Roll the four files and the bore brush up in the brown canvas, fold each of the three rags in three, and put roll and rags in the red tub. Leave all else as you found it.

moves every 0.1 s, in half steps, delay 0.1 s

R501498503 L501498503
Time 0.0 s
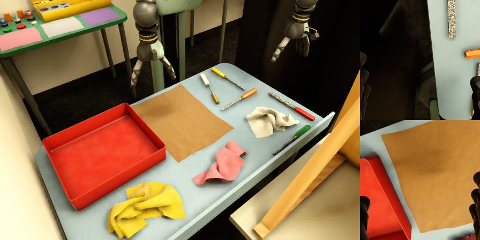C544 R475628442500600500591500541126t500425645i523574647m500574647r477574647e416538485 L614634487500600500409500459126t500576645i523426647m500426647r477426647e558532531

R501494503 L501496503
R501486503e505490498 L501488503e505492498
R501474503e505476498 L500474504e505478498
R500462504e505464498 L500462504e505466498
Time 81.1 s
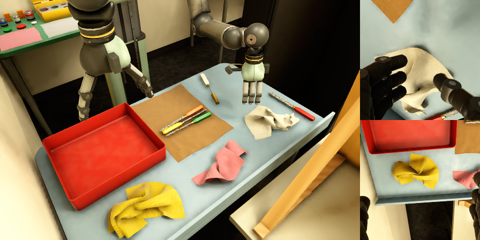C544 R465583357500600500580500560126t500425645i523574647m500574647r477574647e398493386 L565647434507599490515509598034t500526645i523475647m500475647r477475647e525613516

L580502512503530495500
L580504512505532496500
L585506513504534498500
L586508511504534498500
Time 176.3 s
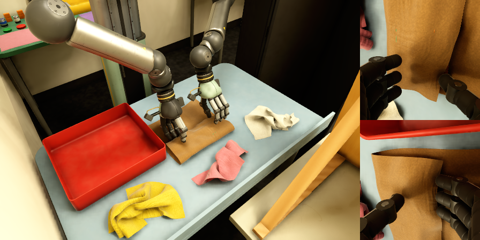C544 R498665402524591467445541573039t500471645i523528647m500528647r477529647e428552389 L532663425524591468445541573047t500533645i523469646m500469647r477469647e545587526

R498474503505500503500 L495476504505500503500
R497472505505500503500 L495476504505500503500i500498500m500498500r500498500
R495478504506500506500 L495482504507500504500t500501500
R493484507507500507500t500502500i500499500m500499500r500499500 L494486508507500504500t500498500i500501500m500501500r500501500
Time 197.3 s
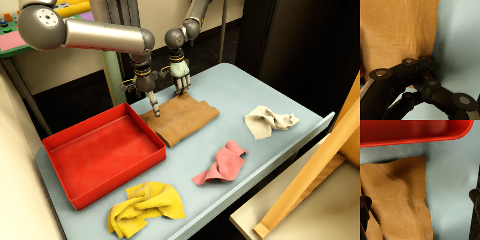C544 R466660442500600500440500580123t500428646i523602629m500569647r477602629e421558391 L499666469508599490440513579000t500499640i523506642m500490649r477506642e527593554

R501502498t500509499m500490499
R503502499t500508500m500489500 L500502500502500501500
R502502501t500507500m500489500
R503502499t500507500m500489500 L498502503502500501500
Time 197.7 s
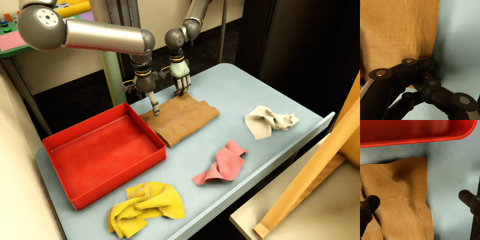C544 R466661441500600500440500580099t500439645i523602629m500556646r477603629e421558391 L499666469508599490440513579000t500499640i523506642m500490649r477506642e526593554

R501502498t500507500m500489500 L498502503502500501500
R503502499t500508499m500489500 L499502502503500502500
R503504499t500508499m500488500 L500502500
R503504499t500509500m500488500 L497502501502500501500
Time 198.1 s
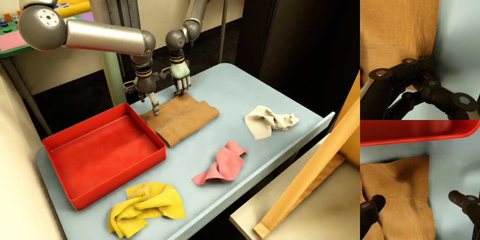C544 R467661441500600500440500580078t500447645i523602629m500543647r477603629e421558391 L499667469506599492440510579000t500499640i523506642m500490649r477506642e523594555

R503502499t500509500m500488500 L499502502502500501500
R504502498t500509500m500489500 L499502502
R501502498t500509500m500495500 L499502502502500501500
R501502498t500510500m500496500
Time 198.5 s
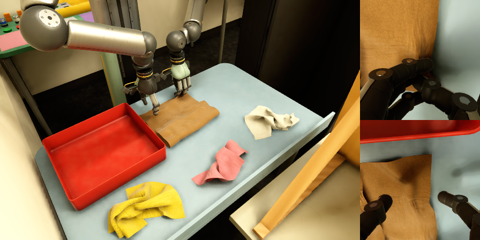C544 R468662440500600500440500580058t500455645i523602629m500531647r477603629e422558391 L499667469506600493440509579000t500499640i523506642m500490649r477506642e521594554

R501502498t500511500 L499500502502502501500
R500502500t500512500 L500500500502502501500
R500502500t500502500i500500501m500495499 L499502502
Rt500508498i500498502m500485496r500496504
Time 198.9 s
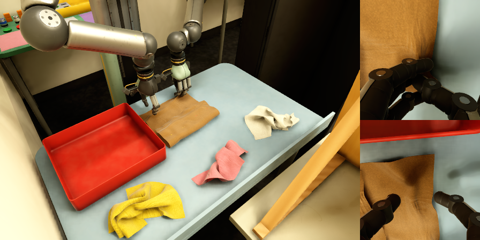C544 R468663440500600500440500580042t500466645i523602629m500525647r477603629e422558392 L499668469505600494441508580000t500499640i523506642m500490649r477506642e518595554

Rt500502500i500500501m500501500r500501500
R501498503t500503500m500501501
Rt500502501i500501499m500508502r500501499
Rr500501499
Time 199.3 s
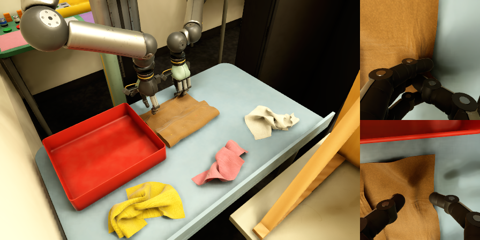C544 R469663440500600500440500580030t500472644i523602630m500519645r477602630e422558392 L499668469505600494441507580000t500499640i523506642m500490649r477506642e519595554

hold
hold
hold
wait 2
R501508498502500501500
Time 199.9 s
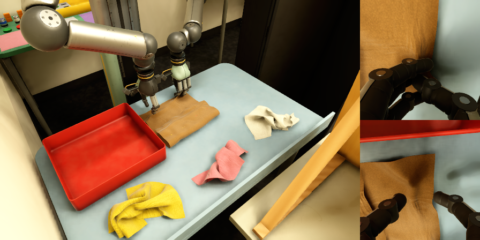C544 R469663440500600500440500580033t500473645i523602629m500525647r477601630e422558392 L499668469505600494441507580000t500499640i523506642m500490649r477506642e519595554

R503516495
R504520493502500501500
R504520493502500501500
R502516497
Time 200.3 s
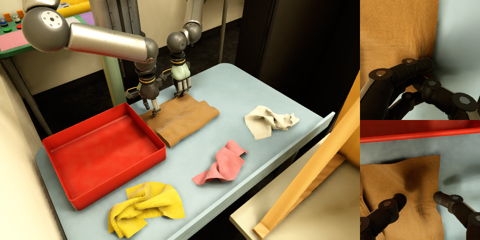C544 R470667438499600502440498580033t500473645i523602629m500525647r477601630e422559392 L499668469505600494441507580000t500499640i523506642m500490649r477506642e519595554

R500512500
R499508502
R499506502
R499504502500500500500
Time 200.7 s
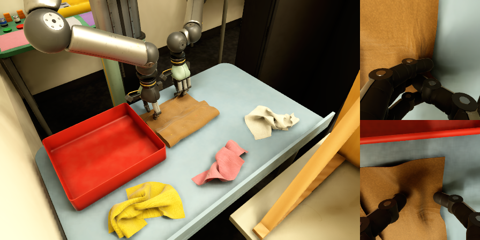C544 R470669438499600502440498580033t500473645i523602629m500525647r477601630e422560393 L499668469505600494441507580000t500499640i523506642m500490649r477506642e519595554

hold
R499504502
hold
Rt500499500
R498502503
Rt500501500m500498500
Rt500504500m500495500
hold
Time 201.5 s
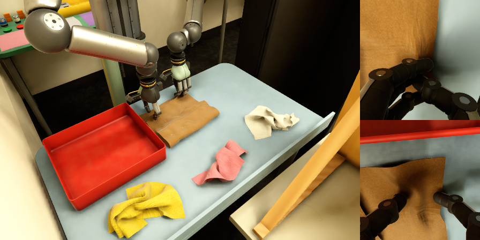C544 R470670438499600502440498580032t500474645i523602629m500524647r477601630e422561393 L499668469505600494441507580000t500499640i523506642m500490649r477506642e519595554

Rt500504500m500495500
Rt500504500m500495500
Rt500504500m500495500
Rt500504500m500495500
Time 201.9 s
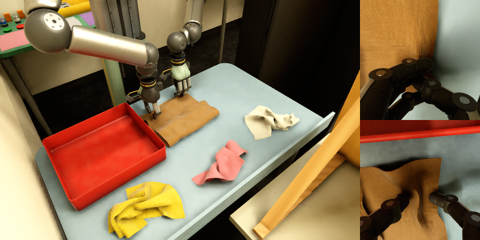C544 R470670438499600502440498580024t500477645i523602629m500519647r477601630e422561393 L499668469505600494441507580000t500499640i523506642m500490649r477506642e519595554

Rt500504500m500495500
Rt500504500m500495500
Rt500504500m500495500
Rt500504500m500495500
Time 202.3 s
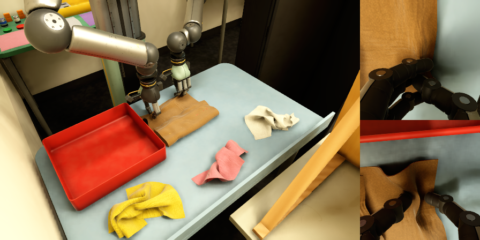C544 R470670438499600502440498580015t500481645i523602629m500513647r477601630e422561393 L499668469505600494441507580000t500499640i523506642m500490649r477506642e519595554

Rt500504500m500495500
Rt500504500m500495500
Rt500504500m500495500
Rt500504500m500495500
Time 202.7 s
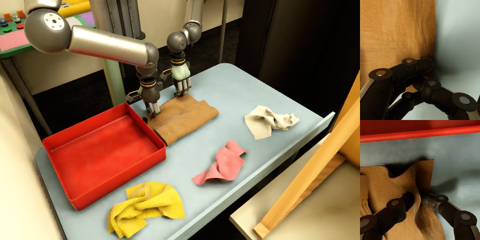C544 R470670438499600502440498580005t500484645i523602629m500507647r477601630e422561393 L499668469505600494441507580000t500499640i523506642m500490649r477506642e519595554

Rt500504500m500495500
Rt500504500m500495500
Rt500501500m500497499
Rt500505499i500499501m500493497r500500499
Rt500508497i500495504m500488494r500497502
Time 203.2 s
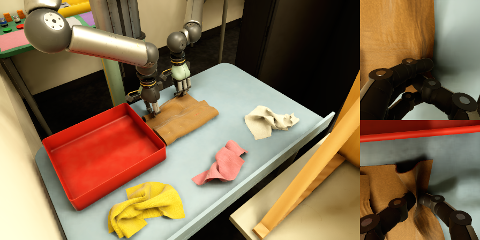C544 R470669438499600502440498580001t500486645i523602629m500504648r477601630e422561393 L499668469505600494441507580000t500499640i523506642m500490649r477506642e519595554

Rt500509496i500494505m500487493r500494505
Ri500494505r500494505
Ri500494505r500495503
Ri500493505m500487494r500496502
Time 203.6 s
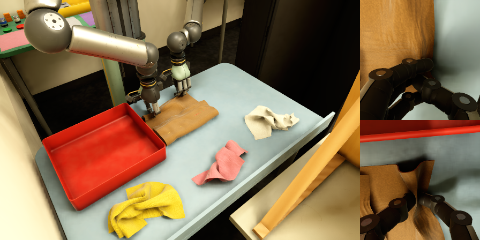C544 R470670438499600502440498580000t500486645i523596634m500504647r477593637e422561393 L499668469505600494441507580000t500499640i523506642m500491649r477506642e519595554

Rt500509497i500493505r500497502
Ri500493504r500493504
Ri500493504
Ri500493504r500495503
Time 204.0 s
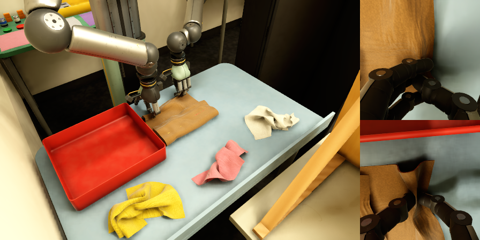C544 R470670438499600502440498580000t500486645i523588640m500504647r477587641e422561393 L499668469504600494441507580000t500499640i523506642m500491649r477506642e519595554

Ri500493504r500496502
Ri500493503 Le481502511
Ri500495502 Le475500519
Ri500497501r500497501 Le469500525
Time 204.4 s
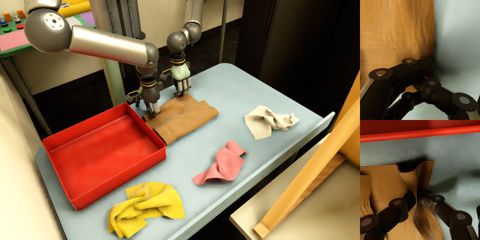C544 R470670438499600502440498580000t500486645i523580644m500504647r477582644e422561393 L499668469505600494441507580000t500499640i523506642m500491649r477506642e519595554

Le463498531
Rr500497501 Le460498536
hold
hold
R499498502 L502492504500500500500
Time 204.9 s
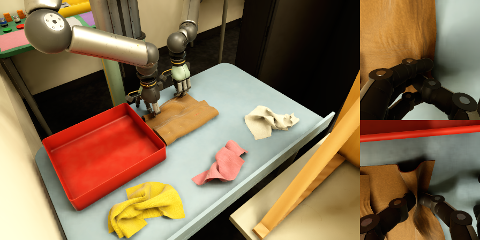C544 R470670438499600502440498580000t500486645i523578645m500504647r477578645e422561393 L499668469504600495440507580000t500499640i523506642m500490649r477506642e513595558

R503490499 L507486497502500501500
R508480496502500501500 L508478496503500502500
R508470496 L509472494505500503500
R508466496 L510468492505500503500e454504489
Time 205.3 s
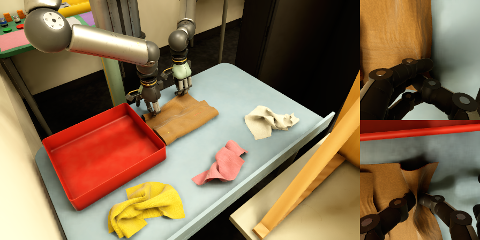C544 R471668437498600502440497580000t500486645i523578645m500504647r477578645e423560393 L500665469503600496440505580000t500499640i523506642m500490649r477506642e508595559

R508466491502500501500 L510468492507500504500e458504484
R510470488502500504500 L512470489507500504500
R513474487502500504500 L514474486507500504500
R515476484503500502500 L518474481507500504500
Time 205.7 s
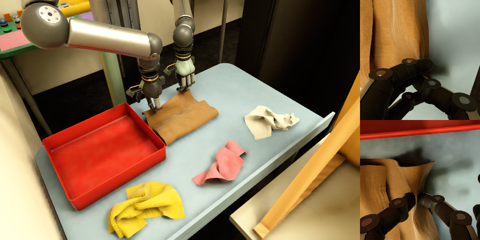C544 R473661436497600504440495580000t500486645i523578645m500504647r477578645e424556391 L502659467499600501440499580000t500499640i523506642m500490649r477506642e499596556

R517476482505500503500 L520476477508500506500
R517478478507500504500 L519476474509500504500
R520478477507500504500 L520476473508500506500
R518482476506500506500 L522480474508500506500
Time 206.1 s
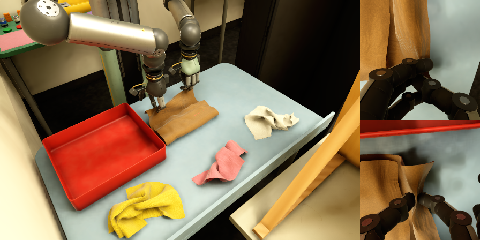C544 R476656432495600507440492580000t500486645i523578645m500504647r477578645e425553389 L506654462495600506440493580000t500499640i523506642m500490649r477506642e493598546

R520486477506500506500 L522484474507500504500
R520490477507500504500 L520486473505500503500
R520492477505500503500 L520488473507500504500
R522492474505500503500 L523490469507500504500
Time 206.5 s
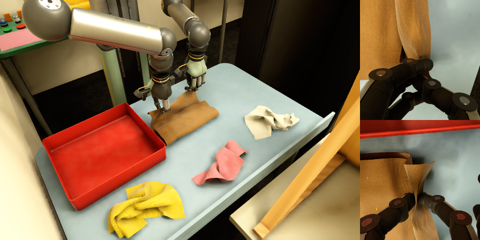C544 R480653427491599512441485579000t500486645i523578645m500504647r477578645e428550388 L511650456491599511441486579000t500499640i523506642m500491649r477506642e492598535

R523492472505500503500 L524490468505500503500
R522492471504500505500 L525490469505500503500
R522494471504500505500 L525492469505500503500
R522494474505500503500 L523492469505498503500
